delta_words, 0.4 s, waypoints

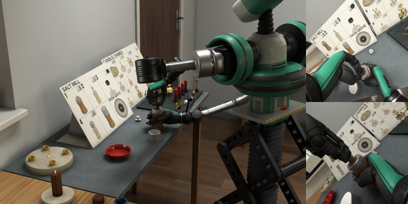R -16 833 1895, -81 10 -58, -59 -4 81, 0, tips 15 35 121, 21 58 123, 5 40 115, -12 50 119, -28 93 108. L 17 758 1915, 1 100 1, 96 -1 -29, 18, tips 14 -29 124, 24 -63 125, 6 -61 125, -10 -42 56, -22 -42 51. Base. Camera 899, 0 37 93, 100 0 0

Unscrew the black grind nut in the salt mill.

R near 1 tipaway 0t500529488i499486496m500496497r500499499l500494502 L right 1 up 1 away 1 tipnear 1 ccw 41 close 15t503483495i499508498m500507497r500500500l500500500 B500500500
